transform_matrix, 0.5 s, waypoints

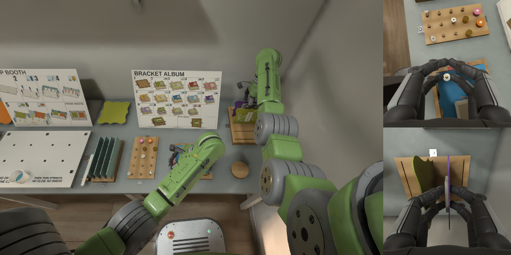R 642 -345 135, 0 0 -100, 100 -9 0, 3, tips 18 -9 146, 18 10 146, -18 10 146, -18 -9 146. L 393 39 79, 16 53 -83, 96 -29 0, 0, tips 18 8 144, 18 -5 143, -18 -13 146, -18 13 146. Base. Head -5 57. Camera 104 -8 796, 54 -5 -84, -9 -100 0
right matrix: 0.089 0.996 -0.002 0.642 0.996 -0.089 0.001 -0.345 0.001 -0.002 -1.000 0.135; gripper: 0.003; thumb: 0.018 -0.009 0.146; index: 0.018 0.010 0.146; middle: -0.018 0.010 0.146; ring: -0.018 -0.009 0.146
left matrix: 0.245 0.956 0.162 0.393 0.798 -0.294 0.526 0.039 0.550 0.001 -0.835 0.079; gripper: 0.000; thumb: 0.018 0.008 0.144; index: 0.018 -0.005 0.143; middle: -0.018 -0.013 0.146; ring: -0.018 0.013 0.146
base: 0.000 0.000 0.000
head: -0.088 0.994

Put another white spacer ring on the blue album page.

right gripper: 0.000; thumb: 0.018 0.002 0.141; index: 0.018 -0.006 0.139; middle: -0.018 -0.007 0.138; ring: -0.018 0.007 0.138
left matrix: 0.245 0.956 0.162 0.394 0.799 -0.294 0.525 0.039 0.549 0.001 -0.836 0.070; gripper: 0.008; thumb: 0.018 0.013 0.145; index: 0.018 -0.011 0.145; middle: -0.018 -0.010 0.145; ring: -0.018 0.010 0.145
